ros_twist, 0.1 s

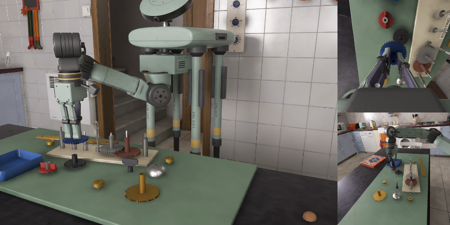R 758 113 143, -1 0 -100, -93 -36 1, 15. Base. Camera 1258 811 395, -79 -57 -24, -58 81 0

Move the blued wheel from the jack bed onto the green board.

twist: {linear: {x: 0.118, y: 0.050, z: -0.175}, angular: {x: 0.00, y: 0.00, z: 0.00}}
gripper: {position: 0.000}
cmd_vel: {linear: {x: 0.000, y: 0.000}, angular: {z: 0.00}}
